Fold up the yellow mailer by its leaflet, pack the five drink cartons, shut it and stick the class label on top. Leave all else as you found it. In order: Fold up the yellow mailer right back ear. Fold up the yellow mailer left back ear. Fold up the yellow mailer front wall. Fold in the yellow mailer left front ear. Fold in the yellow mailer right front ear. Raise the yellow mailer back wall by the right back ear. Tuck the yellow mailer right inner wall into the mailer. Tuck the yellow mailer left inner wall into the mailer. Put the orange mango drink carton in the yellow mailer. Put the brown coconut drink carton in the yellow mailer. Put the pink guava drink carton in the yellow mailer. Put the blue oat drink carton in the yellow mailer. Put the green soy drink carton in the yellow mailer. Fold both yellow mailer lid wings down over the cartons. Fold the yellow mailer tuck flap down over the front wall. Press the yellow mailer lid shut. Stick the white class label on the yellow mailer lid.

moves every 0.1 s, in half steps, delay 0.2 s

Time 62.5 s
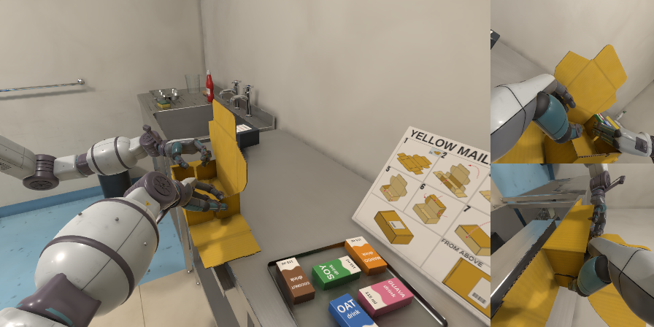C527 R477619415578557524471500596000t516546653i530566656m505568653e424576267 L450607465539518410408516463041t523472653i530410654m506412654e295629487

R492476499t501500500i500502500m500501500
R482454495t501496500i500505500m500505500 Lt492505500m498497501
R471444492t503492499i500514500m500510500 Lt493505500
R467430488500500504500t503489500i500514500m500512501 Lm498499500
R467412484501498508500t503489500i500511499m500512501e504446476 Lt493505500m498500500
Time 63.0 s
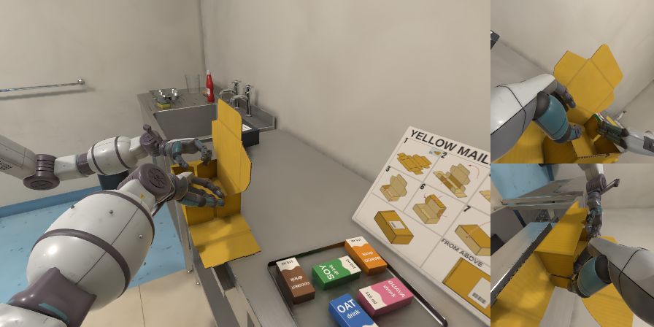C527 R473611413578558523471500596010t518543653i530572655m505574653e424572265 L450607465539518410408516463044t521474653i530410654m506408655e295629487

R478420475501496518500t501491500i500507499m500509501e502432468 L500520498m498501500
R495454462504494532500t501495500e493432458 L500524498t493505500
R509482455507492542500m500501500 L502528496496500504500m499502500
R517494453507492546500 L504530496m499502499
R521496456507492546500e484482467 L504532496
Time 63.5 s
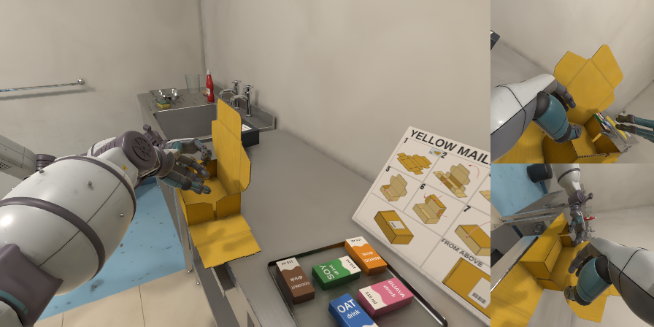C527 R467595405564572528468491594035t521531653i530585654m505587654e423557255 L450607465539518410408516463043t522473653i530410654m506409655e295629487

R521500458507492546500e480518475 L504534498t492507499
R523500454509492549500e479544485 Lm497499500
R526500448510490553500e481552493 Lt490509499
R528506442510488557500e486546499 L502532496t490510500
R528512438512488561500e490536503 Lt490511500m496498501
